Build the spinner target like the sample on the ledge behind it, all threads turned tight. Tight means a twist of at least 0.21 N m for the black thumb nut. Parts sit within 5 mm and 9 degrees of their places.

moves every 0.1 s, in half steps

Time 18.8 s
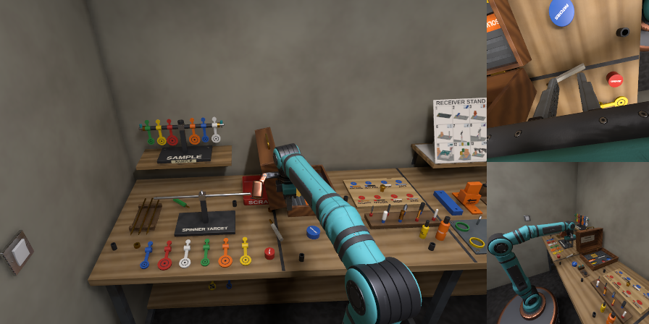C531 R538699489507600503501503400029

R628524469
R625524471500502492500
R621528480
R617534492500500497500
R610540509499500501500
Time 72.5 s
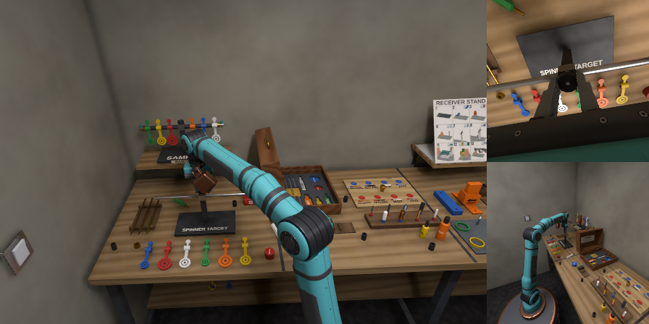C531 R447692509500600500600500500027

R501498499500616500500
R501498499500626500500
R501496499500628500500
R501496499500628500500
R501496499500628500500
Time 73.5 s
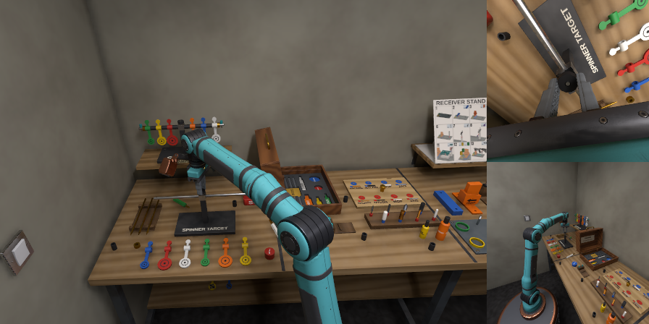C531 R447692509500600500462500408027

R501496499500628500500
R501496499500628500500
R501496499500628500500
R501496499500628500500
R501496499500628500500
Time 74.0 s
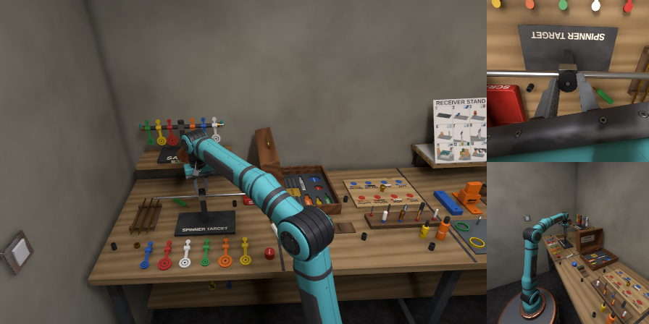C531 R447692509500600500402500483027

R501496499500630500500
R501496499500630500500
R500496497499632499500
R500496497500620500500
R501496499500598500500
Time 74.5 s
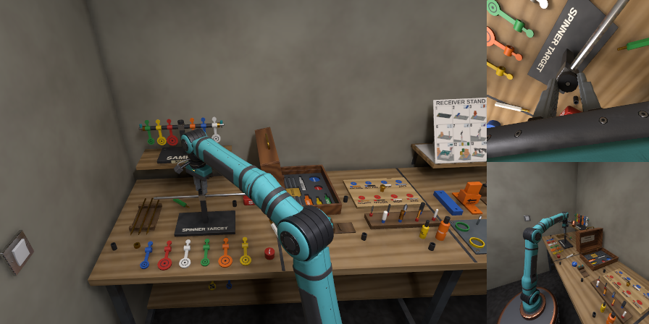C531 R447691509500600500431500573029

R501498499500566500500
hold
R501498499500514500500
hold
hold
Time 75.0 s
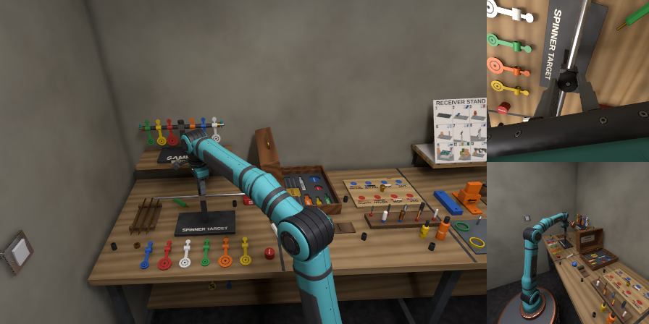C531 R447691509500600500454500589028

hold
R501498499500502500500
R501498499500502500511
hold
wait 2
R501496499
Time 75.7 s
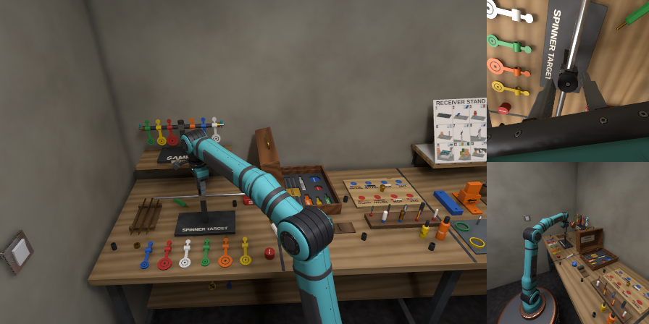C531 R447692509500600500455500589039

R501488499
R503480497
R507470496501500499500
R513462491503500497495
R526460482503498495500
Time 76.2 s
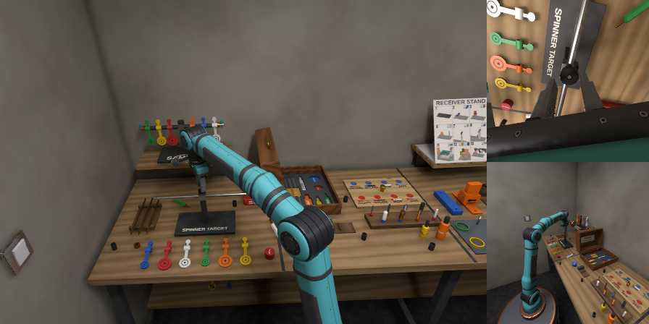C531 R448687509501600501455500589034

R541462471506498492500
R560472459509496486500
R575482449511496482500
R591502440514496480500
R600518435514496477500
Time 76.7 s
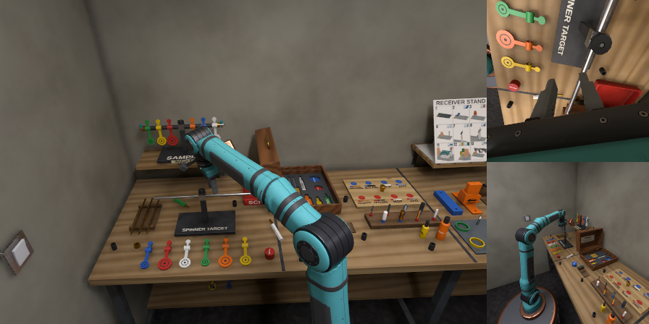C531 R463683498513599509453498588034

R608532432515496475500
R610540434515498475500
R610546437515498475500
R608548438514500474500
R607552442514500474500
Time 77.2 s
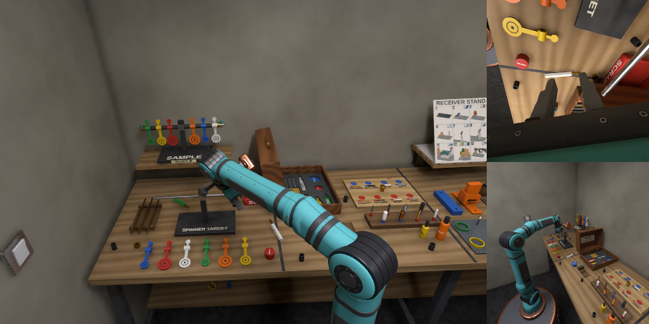C531 R488693484532593520451498587034

R607554442514500474500
R607556442515498475500
R607554442515498475500
R607556442514496474500
R605556443516496473500
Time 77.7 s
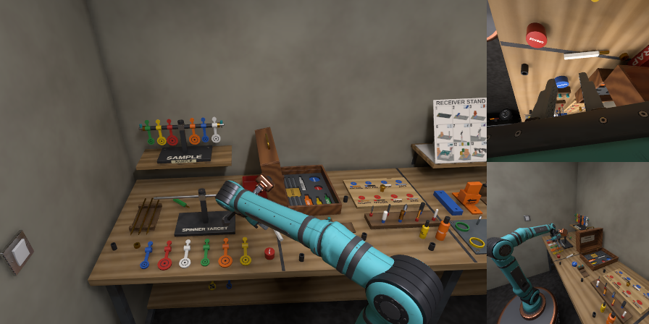C531 R511706471549582531449498586034

R604556442514494471500
R602556443516494473500
R598552444514494474500
R591550448514494477500
R578542455511496479500
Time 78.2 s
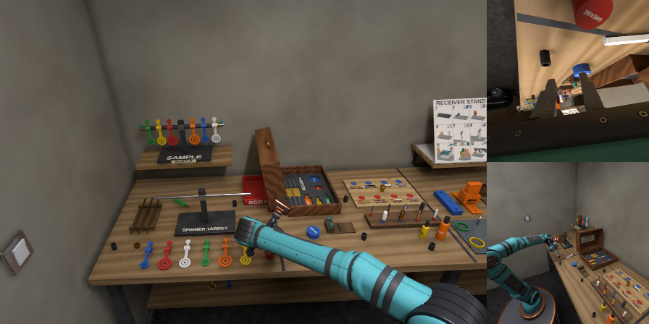C531 R533719458562566543444499583034

R563534465509496484500
R544524474505498488500
R531514480503498492500
R516506488
R507502496501500499500
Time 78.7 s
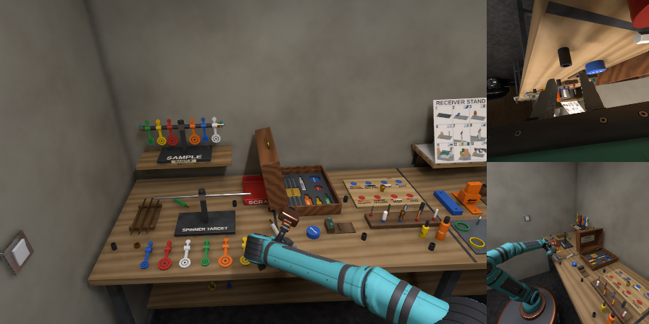C531 R541723454566559546443500582034

R501500499
hold
hold
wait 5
R503508500
R505516503
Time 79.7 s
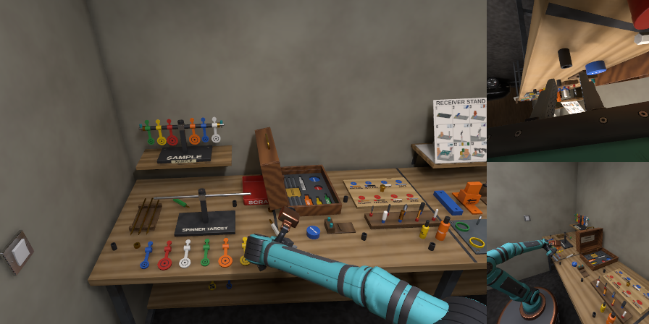C531 R542724454566559546443500582034

R512530508
R515540511
R516544512
R515540511
R512528508
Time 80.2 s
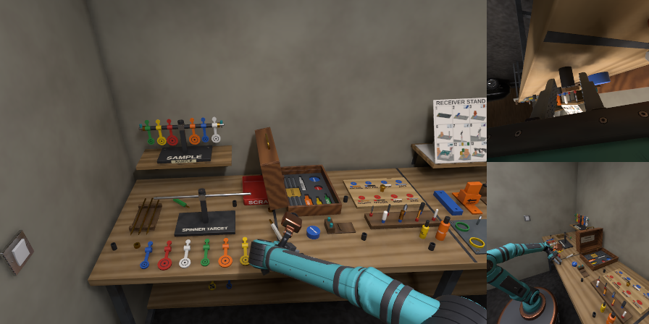C531 R545733456566559546443500582034

R508516503
hold
R501502499
hold
R501500499500500500466
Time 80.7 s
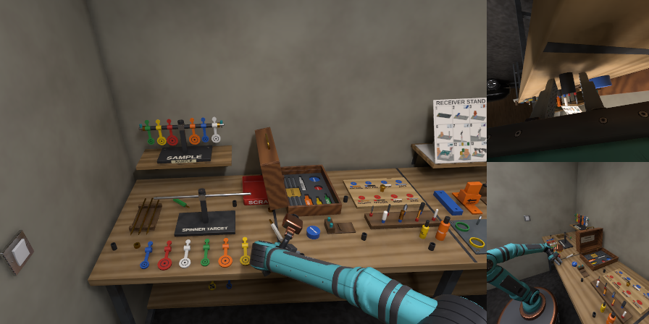C531 R545735457566559546443500582034

R501498499
hold
hold
R500496497
R496490496
R488480495
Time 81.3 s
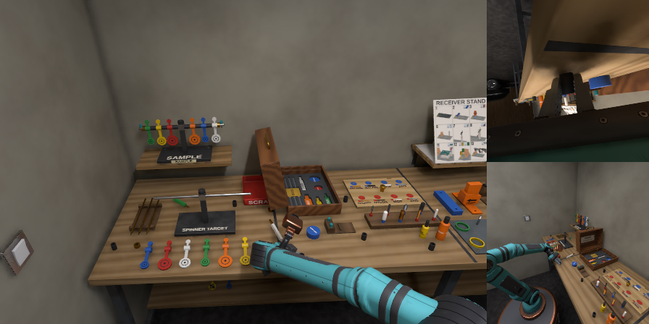C531 R545734457566559546443500582019

R478470496500498497500
R460460498497496494500
R442454501495494488500
R422452509491492484500
R403452515491488478500
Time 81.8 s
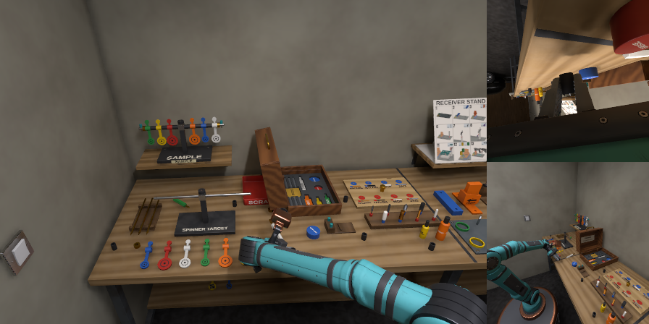C531 R535726457568556547440506580019

R390458521489486472500
R381466523488486468500
R377474527486486464500
R372478529487484461500
R372480529487484458500
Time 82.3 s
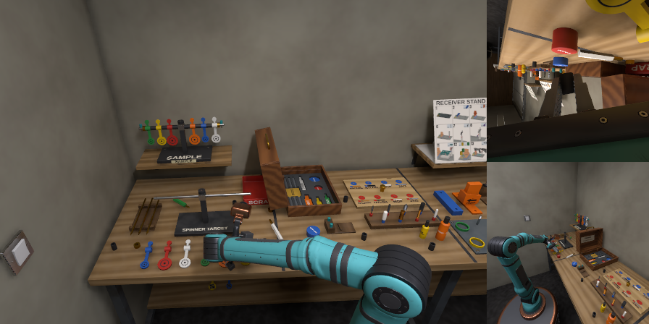C531 R508719463575543550436529571019

R374480530487484458500
R374482530487484458500
R372482531487484458500
R372482531487484458500
R372482531487484458500
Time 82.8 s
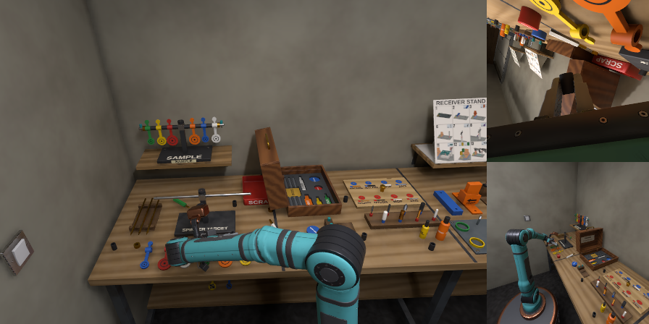C531 R479715470580523556442557558019

R372480531488484460500
R369480531488484460500
R371480533487484461500
R371482533487484458500
R371482533487482458500
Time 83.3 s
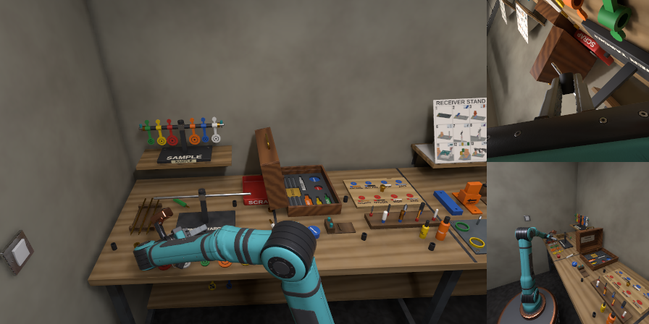C531 R449711478577505564458579544019

R371482533487482458500
R369480531487484458500
R368480533487484458500
R369480534487484458500
R371480536487482461500
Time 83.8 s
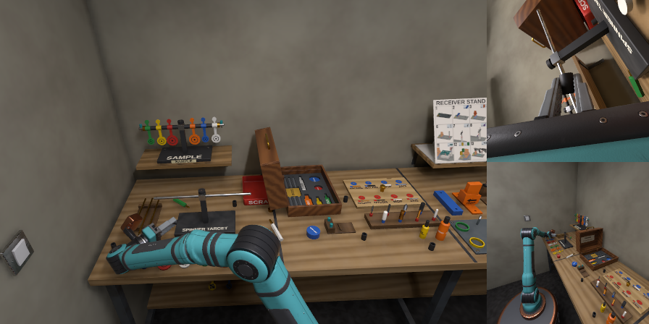C531 R418708486567490573482593530019

R379478539488484463500
R390474548489486470500
R410472559491490475500
R431468570494492484500
R454466571
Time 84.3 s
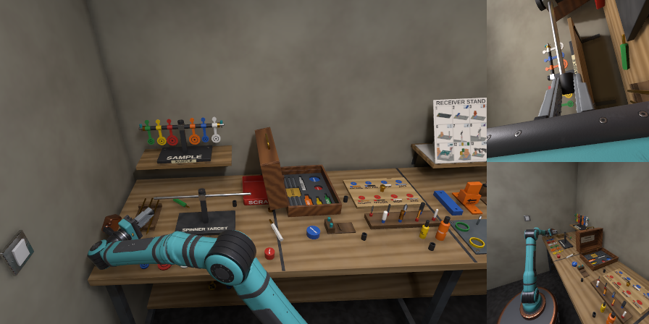C531 R394703497558482580501598521019

R475466568499498499500
R490470558500500503500
R500476545501500504500
R501484528
hold
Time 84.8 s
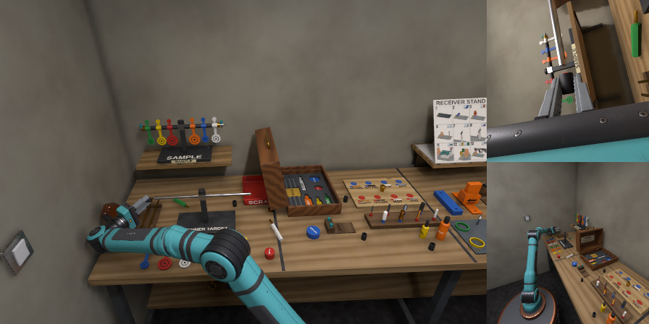C531 R391698509557483580500598521019

hold
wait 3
R504496499
R506494500
hold
hold
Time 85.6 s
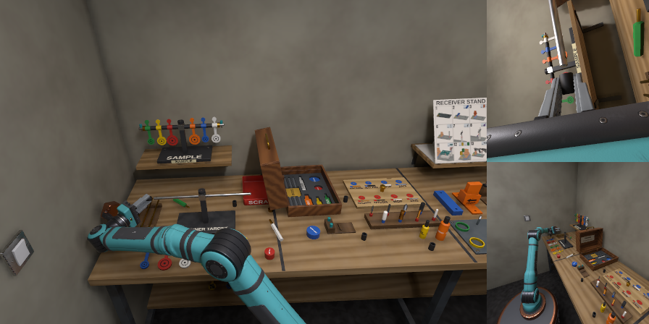C531 R391697510557483580500598521019

hold
R506498497499500501500
R510496499500502503500
R517496498
R523496498500502503500
R530498497
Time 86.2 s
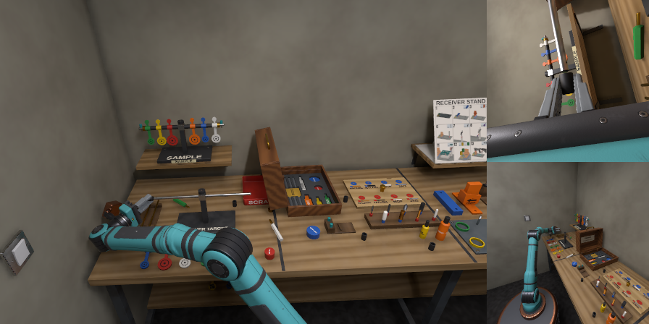C531 R394697510558483580499598521019

R537496499
R541496501
R545496500
R540498499
R534498499
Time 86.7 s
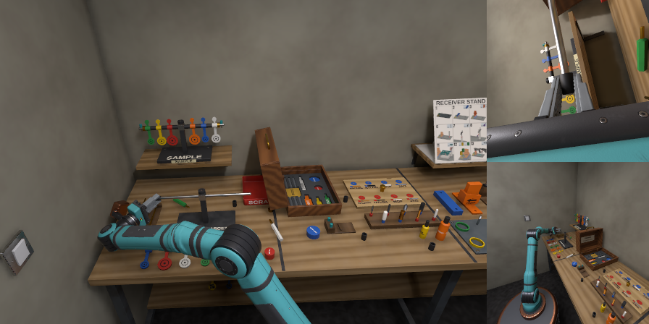C531 R402697510558484580499598521019

R525496501
R517498501
R510496499
hold
hold
hold
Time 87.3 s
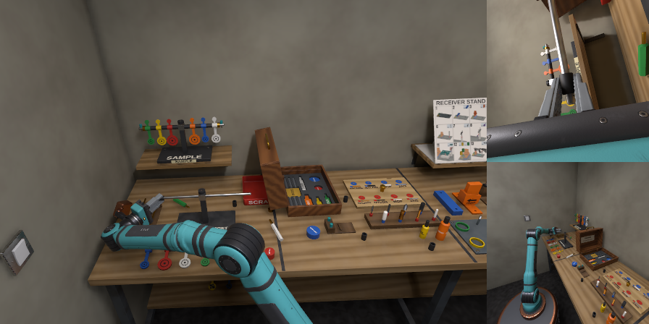C531 R405697510558484580499598521019

R503496500500502500514
hold
hold
hold
R503498495
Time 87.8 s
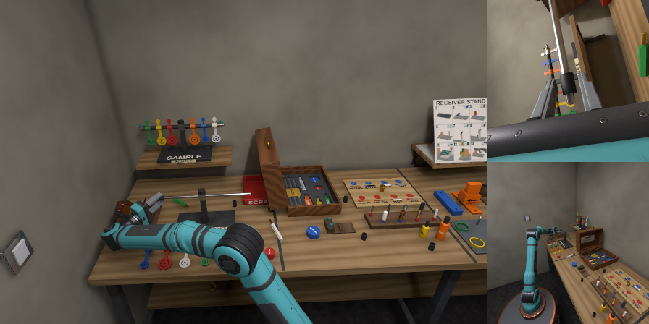C531 R405697510559484579499598521033

R501500489
R499502474
R496504463
R496508450498500504500
R496512445495502510500
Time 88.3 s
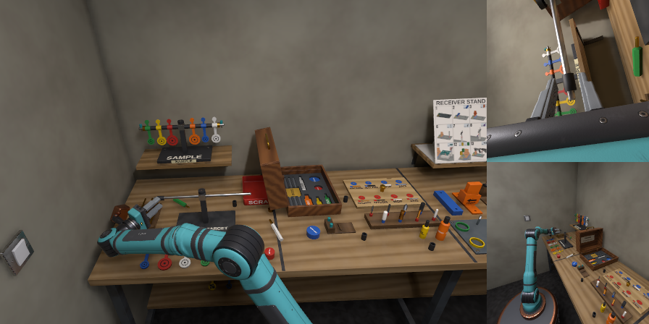C531 R403699503559485579498598520033

R500516443492504515500
R503518446489508521500
R508518452486510526500
R511520461483512532500
R514520468478512536500
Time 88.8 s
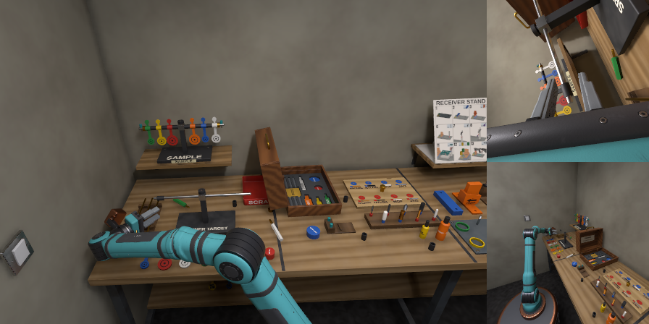C531 R404703493564501576483598512033

R517520471478512538500
R518518473478512538500
R517520474478512538500
R516520473478512538500
R514520474478514538500
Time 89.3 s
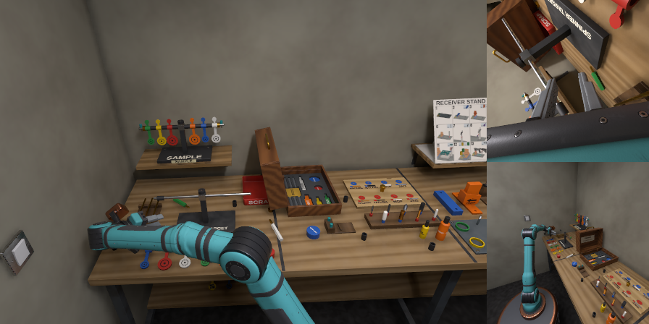C531 R407709486566536566453588498033

R514518471477514540500
R513518472477512540500
R513520472478512538500
R513520472478512538500
R511518471478514538500
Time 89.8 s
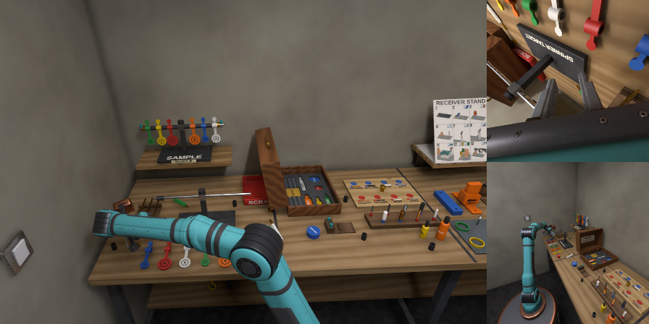C531 R409713480558562553431572491033

R511516471478514538500
R509516471478512538500
R510516472477512540500
R509516471477512540500
R509514471479512540500
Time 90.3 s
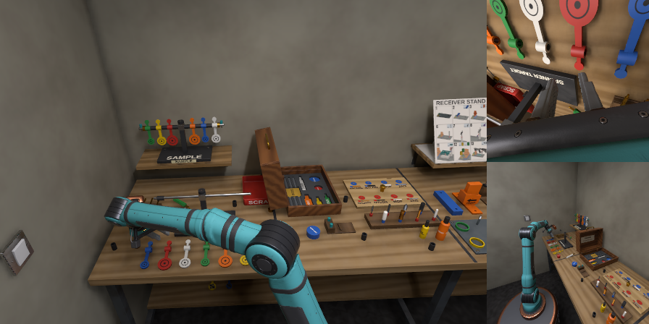C531 R411718474540585535412546489033

R507514469479512540500
R509514471478514538500
R507512472478514538500
R506512473478512536500
R506508476481510533500
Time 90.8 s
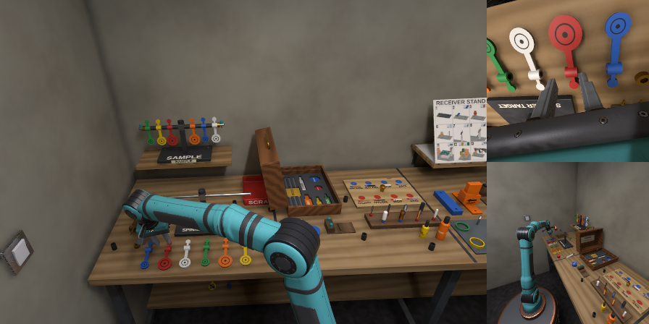C531 R412722467513598516401514494033

R505506479484508527500
R505504485489506521500
R506502489492504515500
hold
R502498496498502504500
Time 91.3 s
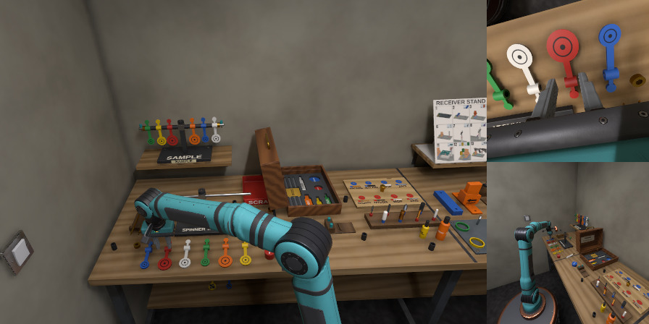C531 R413723464500600509400501498033

hold
hold
hold
R506506500
R504518502
R504536502
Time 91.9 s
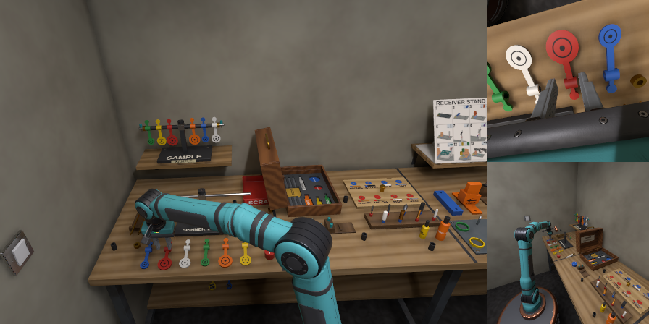C531 R412724464500600509400500498033

R503548503
R505552503
R505546503
R504532502
R501520501
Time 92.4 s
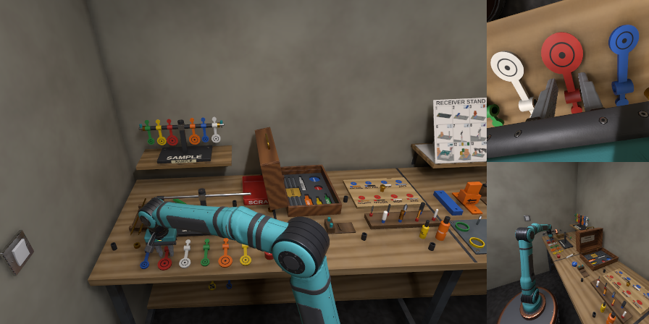C531 R413735465500600509400500498033

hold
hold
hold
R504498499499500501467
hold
